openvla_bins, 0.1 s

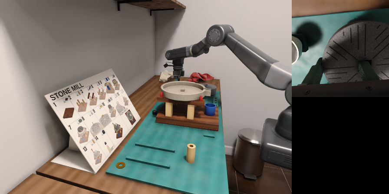R 221 -75 1324, 1 95 32, 32 -31 90, 61. Camera 1258, -2 -94 -35

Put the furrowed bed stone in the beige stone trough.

128 109 120 128 128 128 119
